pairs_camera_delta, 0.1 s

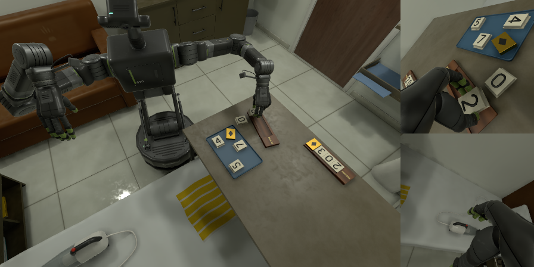R -443 -38 669, 1 53 85, 23 82 -52, 96, tips 15 -12 123, 21 106 124, 4 106 125, -13 107 122, -28 104 102. L 291 -119 1017, 0 54 84, -4 -84 54, 39, tips 16 -19 124, 24 -73 125, 7 -74 125, -10 -43 56, -22 -42 51. Base. Camera 849, -1 -54 -84

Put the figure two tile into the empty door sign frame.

R: position x=+0 y=+0 z=+0 rotation rx=+0.1 ry=+0.1 rz=+0.0 thumb thumb_x=+0 thumb_y=+0 thumb_z=+0 | L: position x=+11 y=-11 z=+16 rotation rx=-0.1 ry=-5.9 rz=-9.3 grip=-15 thumb thumb_x=+1 thumb_y=-13 thumb_z=-2 index index_x=-1 index_y=+8 index_z=-1 middle middle_x=+0 middle_y=+5 middle_z=-1 ring ring_x=+0 ring_y=+0 ring_z=+0 little little_x=+0 little_y=+0 little_z=+0 | base forward=+0 left=+0 turn_left=+0.0
